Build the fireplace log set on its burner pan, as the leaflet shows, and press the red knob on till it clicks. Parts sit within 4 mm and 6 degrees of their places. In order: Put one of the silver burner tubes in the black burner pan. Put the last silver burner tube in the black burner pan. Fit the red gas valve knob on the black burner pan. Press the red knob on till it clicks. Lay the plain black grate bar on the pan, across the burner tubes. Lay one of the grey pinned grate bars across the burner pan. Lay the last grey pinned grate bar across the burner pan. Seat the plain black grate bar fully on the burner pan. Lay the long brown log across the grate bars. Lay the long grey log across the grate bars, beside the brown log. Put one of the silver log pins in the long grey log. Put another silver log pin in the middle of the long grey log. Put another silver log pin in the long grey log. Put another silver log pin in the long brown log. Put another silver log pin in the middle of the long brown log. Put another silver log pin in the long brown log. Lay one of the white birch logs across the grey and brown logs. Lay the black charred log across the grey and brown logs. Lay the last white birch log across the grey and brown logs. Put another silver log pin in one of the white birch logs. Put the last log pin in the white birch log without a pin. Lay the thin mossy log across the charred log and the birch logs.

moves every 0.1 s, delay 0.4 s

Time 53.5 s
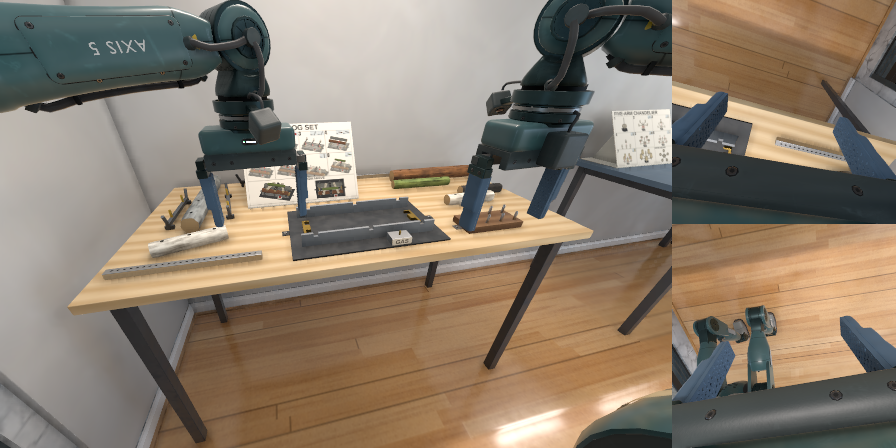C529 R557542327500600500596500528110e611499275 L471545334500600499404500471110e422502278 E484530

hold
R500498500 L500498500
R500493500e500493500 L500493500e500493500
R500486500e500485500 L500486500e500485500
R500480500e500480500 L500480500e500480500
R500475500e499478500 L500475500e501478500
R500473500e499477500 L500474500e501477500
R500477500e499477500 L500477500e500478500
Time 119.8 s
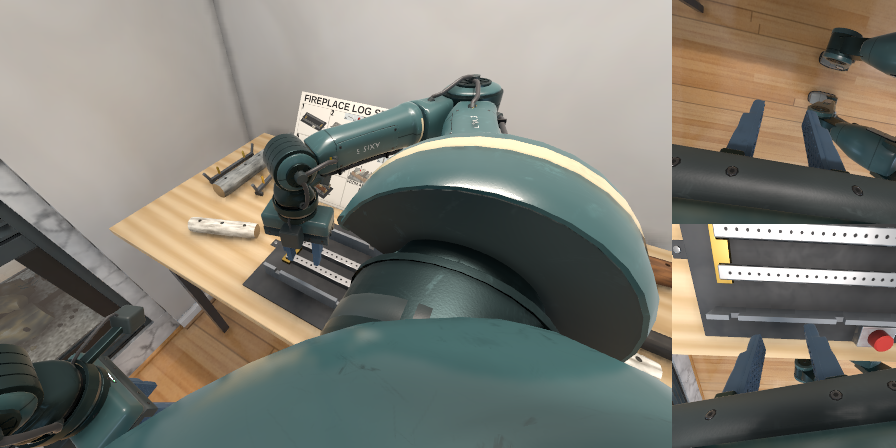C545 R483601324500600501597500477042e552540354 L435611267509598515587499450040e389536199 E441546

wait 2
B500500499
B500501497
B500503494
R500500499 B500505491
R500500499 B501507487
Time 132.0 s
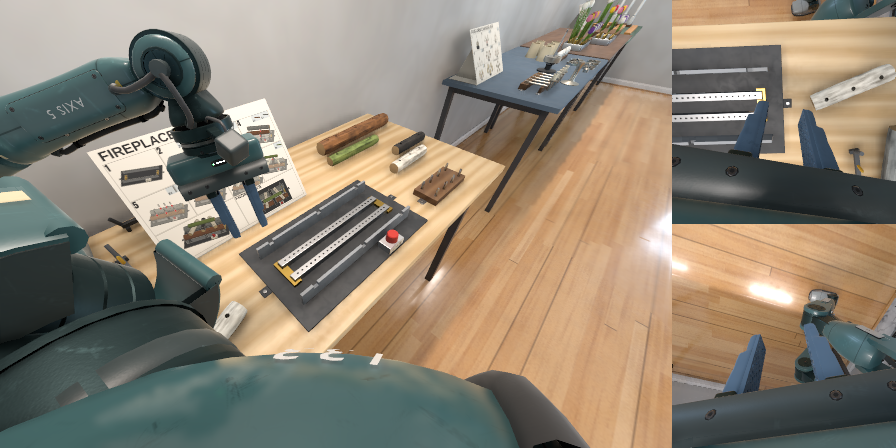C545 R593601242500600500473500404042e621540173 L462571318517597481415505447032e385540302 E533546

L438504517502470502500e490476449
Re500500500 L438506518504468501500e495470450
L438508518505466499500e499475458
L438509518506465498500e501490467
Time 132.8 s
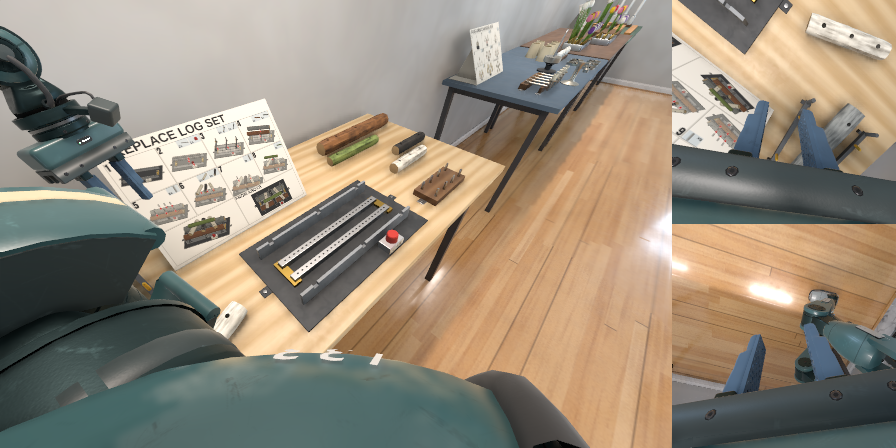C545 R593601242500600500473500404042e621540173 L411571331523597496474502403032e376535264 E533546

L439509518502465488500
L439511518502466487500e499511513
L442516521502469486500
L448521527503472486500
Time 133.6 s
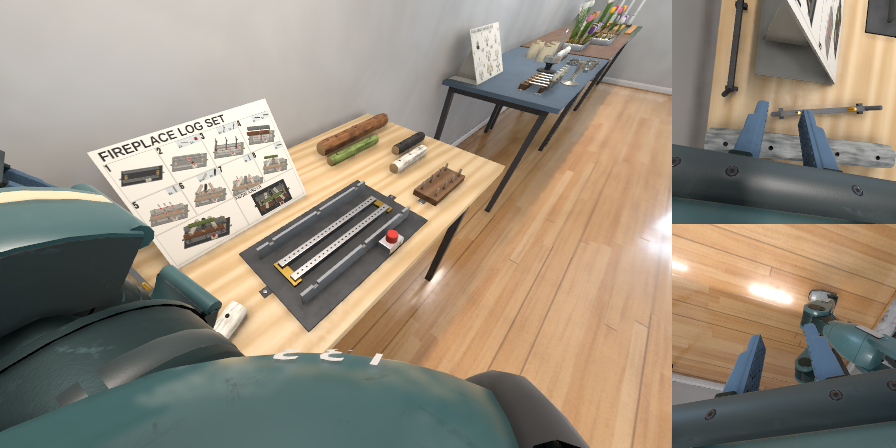C545 R593601242500600500473500404042e621540173 L360580346536586535568501426032e376541262 E533546

L517546538507508511500e507519522
L520544536506510512500e509518521
L518534529505509511500e507513518
L512523520503506508500e506509513
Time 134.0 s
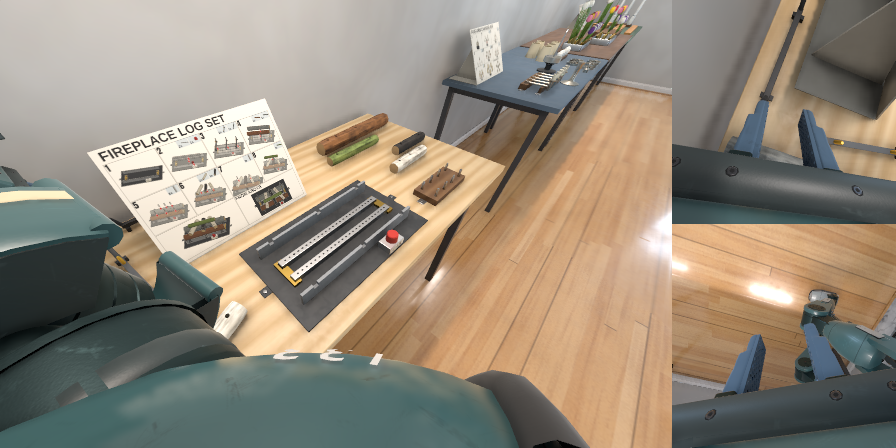C545 R593601242501600500473500404042e621540173 L349595361536580548580500440032e377547276 E533546

L506512510e504507507
hold
L499500500500500501500
hold
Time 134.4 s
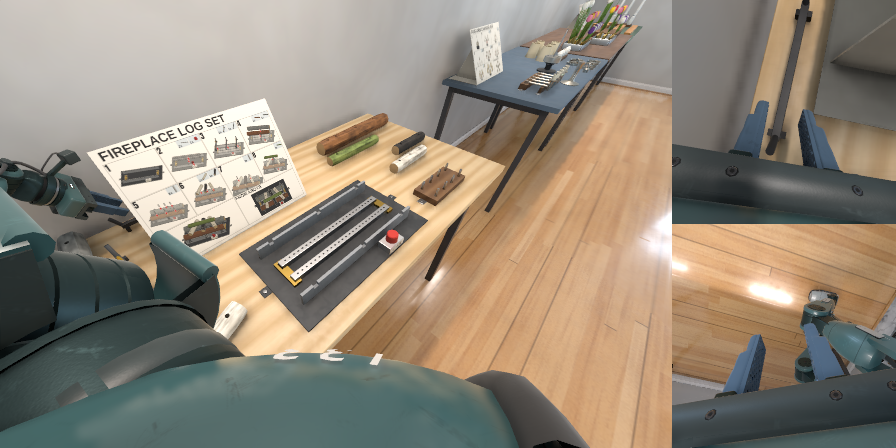C545 R593601242501600500473500404042e621540173 L357613375530581551571517431032e381554285 E533546

L501501501
L505507505
L510513510
L511518512
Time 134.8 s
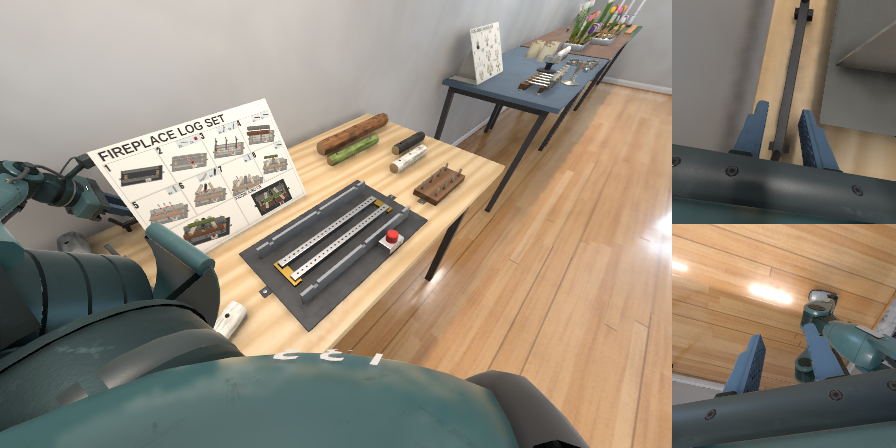C545 R593601242501600500473500404042e621540173 L359616378528581551568521430032e381556287 E533546

L510520512
L505519508
L501515505
L499509502e506509504
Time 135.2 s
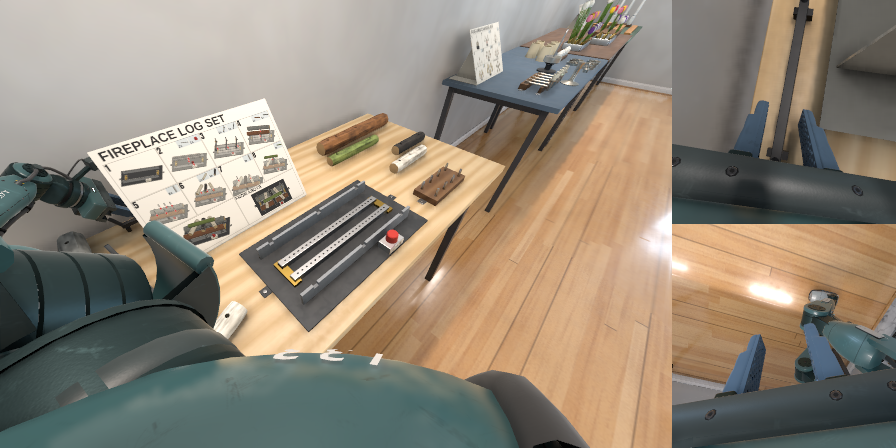C545 R593601243501600500473500404042e621540173 L361619380528581551568521430032e382557289 E533546

hold
hold
L500501500500500501468
hold
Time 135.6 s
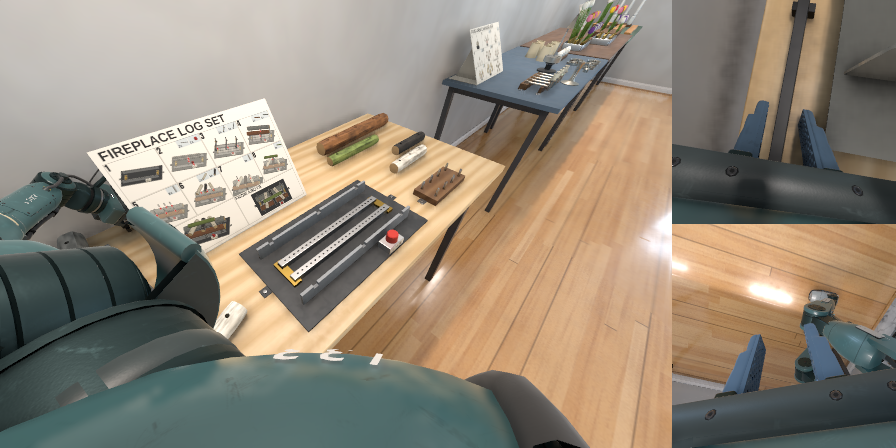C545 R593601242501600500473500404042e621540173 L363627384528581551568521430032e385560294 E533546

hold
hold
hold
hold
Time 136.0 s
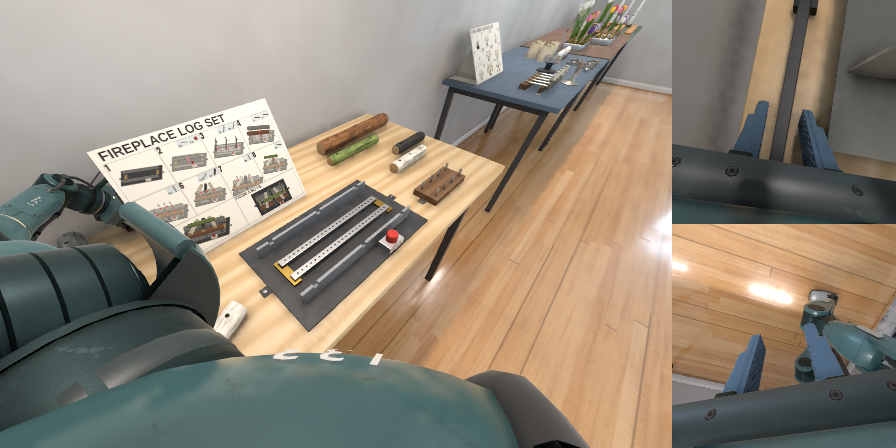C545 R593601243501600500473500404042e621540173 L363628384528581551568521430032e386562295 E533546

hold
hold
L499485499501499499500
L495469497
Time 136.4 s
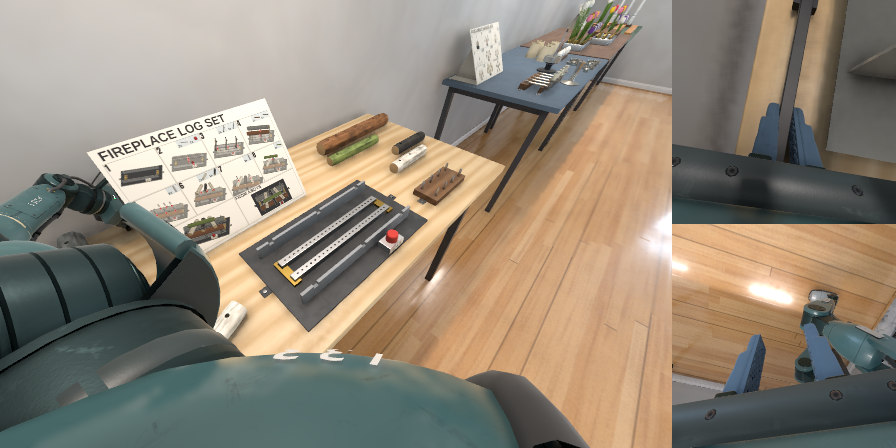C545 R593601243501600500473500404042e621540173 L363628384527581551568522430011e386562294 E533546

L486455492502497498500
L476451485504494497500
L468451480505492495500
L466450479505492494500e494492481
L471447480504492492500e495491487
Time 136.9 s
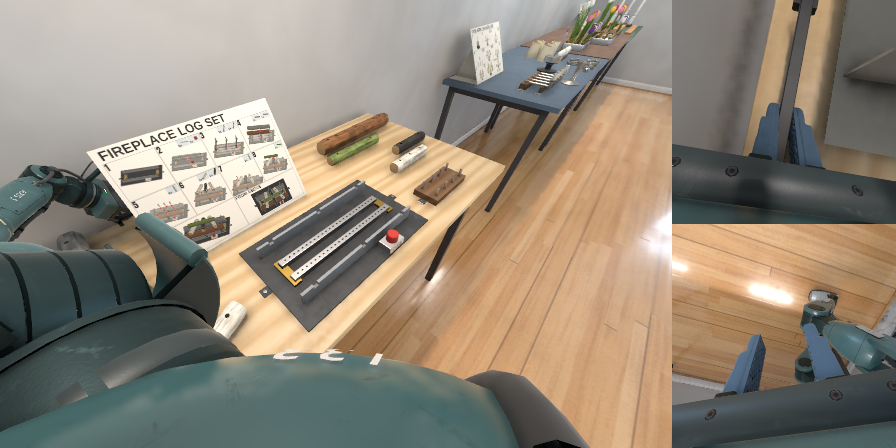C545 R593601242501600500473500404042e621540173 L361620383527581552569521431011e384558291 E533546

L479444482503493491500
L491440486501494490500
L503437491500496489500
L515438496499498489500
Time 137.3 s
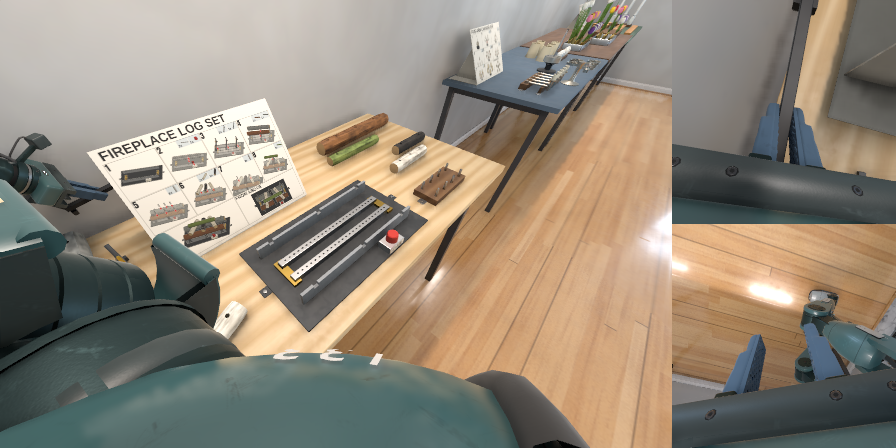C545 R593601242501600500473500404042e621540173 L348598374526576560578520440011e380553282 E533546

L525439499497499489500e499483502
L533443501495501490500e501486506
L538448502494504492500e501485508
L547459501492507497500e502486508
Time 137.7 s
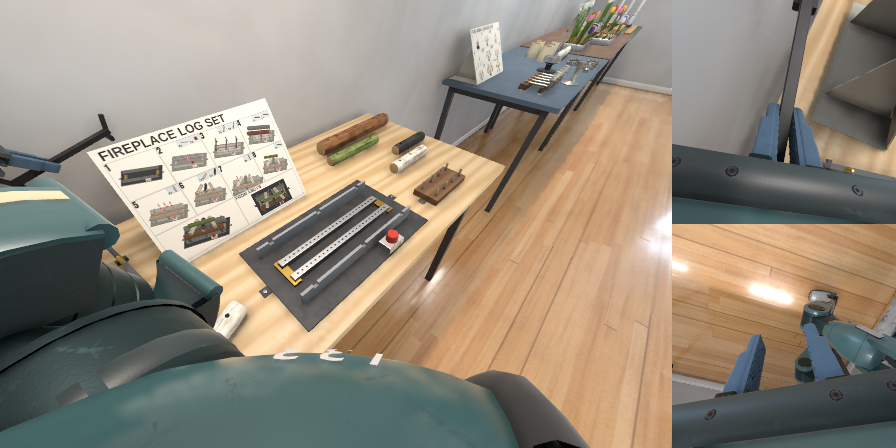C545 R593601242501600500473500404042e621540173 L345573368532572562584508447011e378545279 E533546

L555472498490510503500
L559493496489515509500
L559512495488519513500
L558523495489523514500
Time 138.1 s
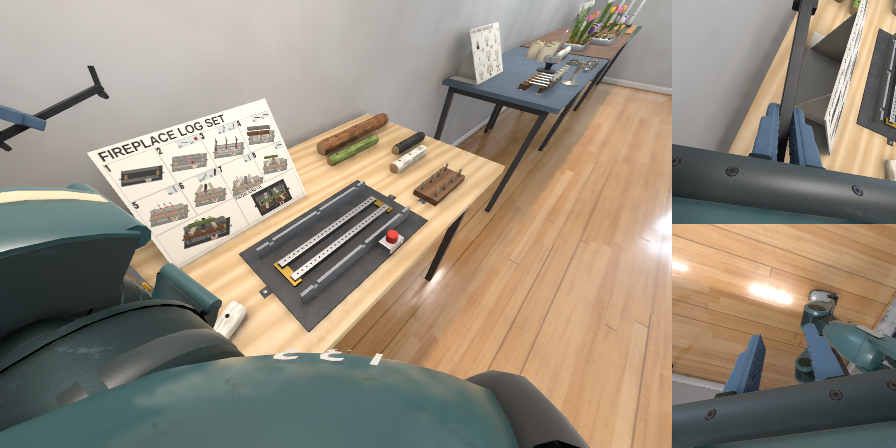C545 R593601242501600500473500404042e621540173 L360550369542572555583494444011e378538281 E533546

L557528495491525513500
L556530496493528510500
L557530498495531506500
L557530500498533503500
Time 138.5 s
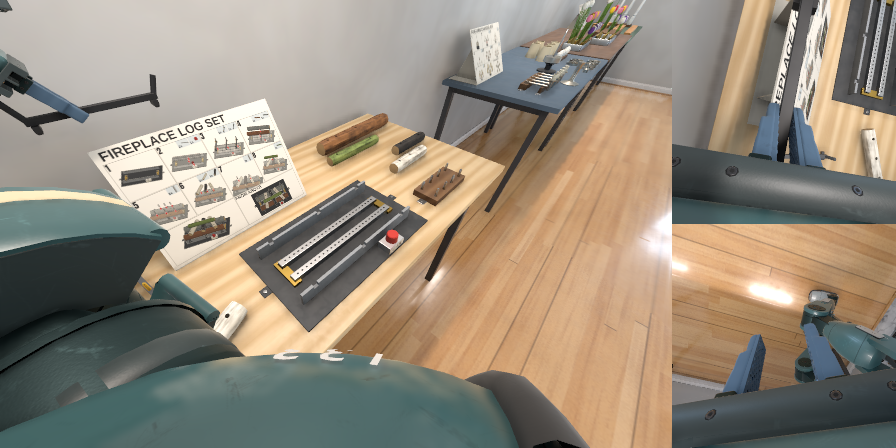C545 R593601242501600500473500404042e621540173 L385550367539587531569495428011e378534283 E533546

L556530501500534500500
L556529502501535497500
L556529503502535494500
L557529503503535492500
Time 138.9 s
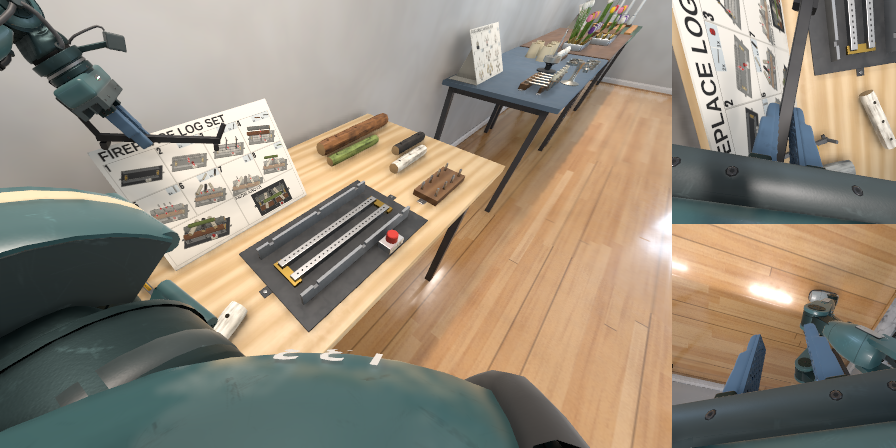C545 R593601242501600500473500404042e621540173 L409563366534594506533494406011e380533289 E533546

L556529503504534491500
L556529503504532491500
L555528503503528491500
L556528503501523491500
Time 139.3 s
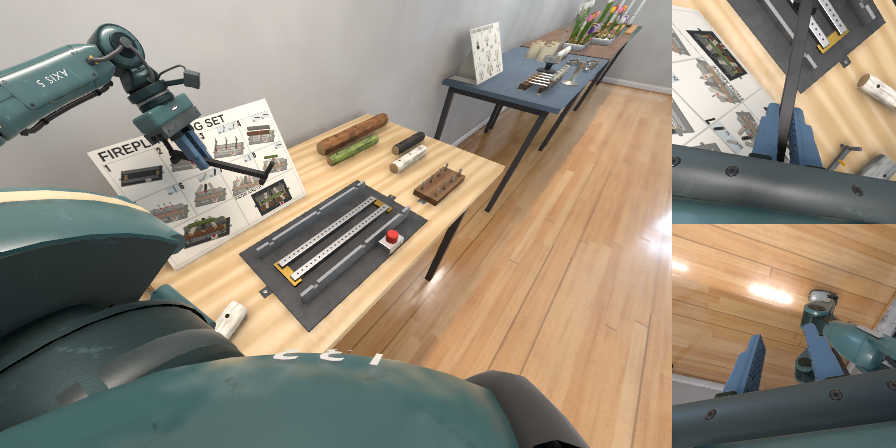C545 R593601242501600500473500404042e621540173 L433576366538592489482496402011e385534301 E533546

L556529503500519492500e532512533
L555529503499513495500e536512532
L555528502497508497500
L555528501495504499500
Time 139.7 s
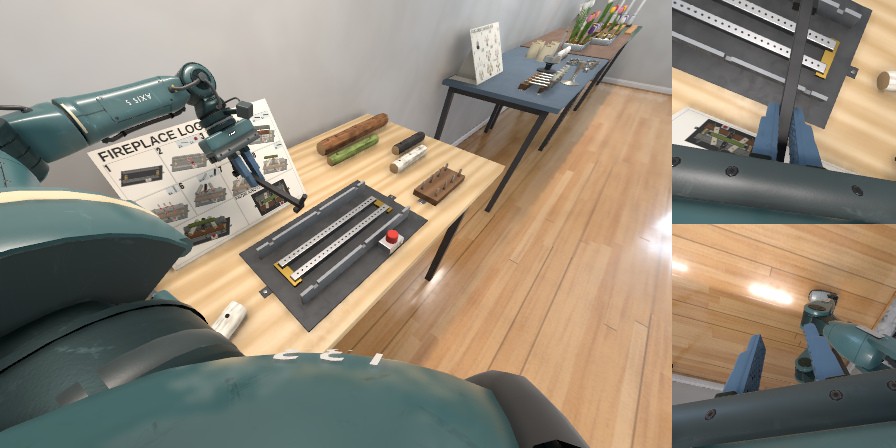C545 R593601242501600500473500404042e621540173 L457589368541588475440505420011e394538315 E533546

L552527501495500501500
L542522500496498502500
L529515500496497502500
L515506500
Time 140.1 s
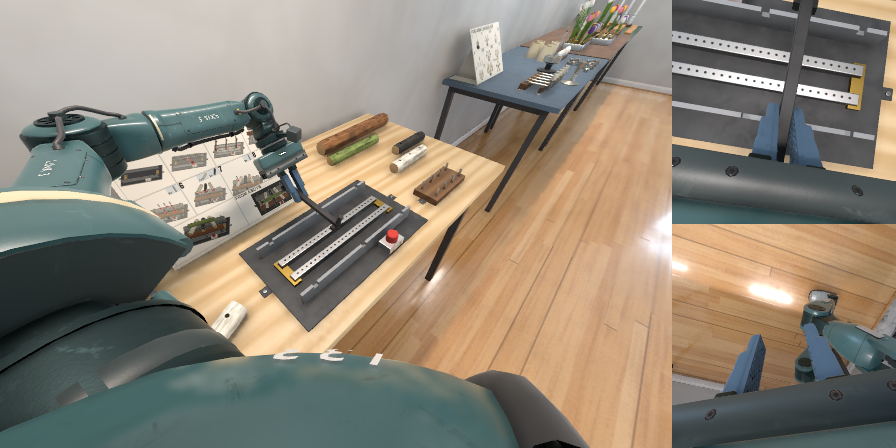C545 R593601242501600500473500404042e621540173 L481602369541584464427507432011e409544329 E533546

hold
hold
hold
hold
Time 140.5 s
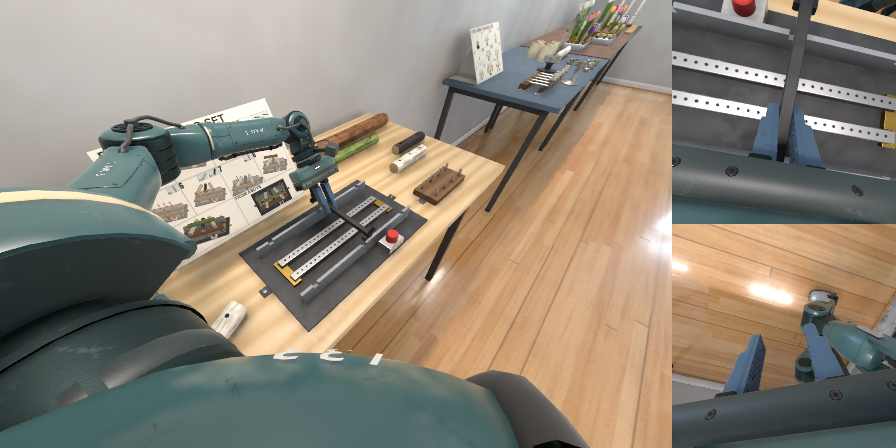C545 R593601242501600500473500404042e621540173 L497610369540583460429500430011e424550336 E533546

hold
L498504500498499505500
L497510499496499509500
L498511499494500509500
L499509499493500507500
